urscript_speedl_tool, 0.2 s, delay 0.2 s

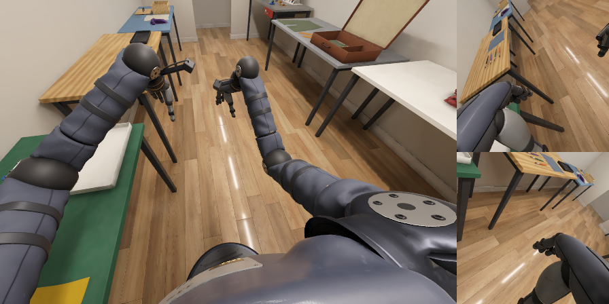R -13 411 567, 1 100 -1, -58 1 81, 96, tips 15 -12 123, 21 104 125, 4 106 126, -13 106 122, -28 104 102. L -210 340 468, 0 100 0, 32 0 -95, 96, tips 15 12 123, 21 -106 124, 4 -106 125, -13 -107 122, -28 -104 102. Base. Head -20 52. Camera 571, 0 79 62, 100 0 0

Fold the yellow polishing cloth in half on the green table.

speedl(in_tool([0.002, 0.005, 0.003, 0.00, 0.00, 0.00]), a=5) # right
rq_move(0) # right
set_thumb([0.000, 0.000, 0.000]) # right
set_index([0.000, 0.000, 0.000]) # right
set_middle([0.000, 0.000, 0.000]) # right
set_ring([0.000, 0.000, 0.000]) # right
set_little([0.000, 0.000, 0.000]) # right
speedl(in_tool([0.000, 0.000, 0.000, 0.00, 0.00, 0.00]), a=5) # left
rq_move(0) # left
set_thumb([0.000, 0.000, 0.000]) # left
set_index([0.000, 0.000, 0.000]) # left
set_middle([0.000, 0.000, 0.000]) # left
set_ring([0.000, 0.000, 0.000]) # left
set_little([0.000, 0.000, 0.000]) # left
set_base([0.000, 0.000, 0.56])
set_head([0.00, 0.00])
